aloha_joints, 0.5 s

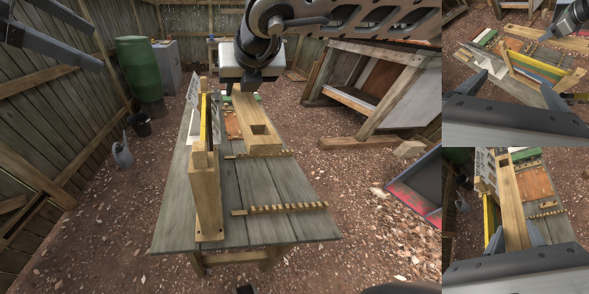R joints 123 39 -96 118 -103 88 86, 471 -135 383, 67 -9 -74, -13 -99 0, 45. L joints 79 38 -24 104 -89 98 -21, 460 141 484, 43 -66 -61, -90 -28 -33, 110. Torso joints 396. Base. Head -11 41. Camera 122 -17 517, 74 -15 -66, -20 -98 0
[1.383, 0.661, -0.416, 1.807, -1.559, 1.707, -0.372, 1.00, 2.145, 0.686, -1.674, 2.068, -1.798, 1.536, 1.495, 0.41, 0.396, 0.000, 0.000, 0.000, -0.200, 0.721]

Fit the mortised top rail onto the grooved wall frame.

[1.383, 0.662, -0.416, 1.808, -1.559, 1.707, -0.372, 1.00, 2.154, 0.450, -1.662, 1.910, -1.771, 1.556, 1.570, 0.31, 0.396, 0.000, 0.000, -0.001, -0.201, 0.721]
